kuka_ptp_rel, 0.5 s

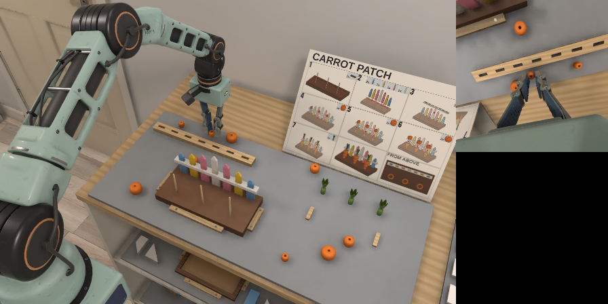R joints -12 65 -14 66 17 51 -5, 655 46 57, -1 1 -100, 0 100 1, 16. Torso joints 439. Base. Camera -95 -427 912, 59 34 -73, 47 -88 -3

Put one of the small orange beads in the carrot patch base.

PTP_REL {A1 -3.07, A2 -19.47, A3 -0.96, A4 25.21, A5 -1.82, A6 -5.65, A7 -1.48}
GRIP(13.5)
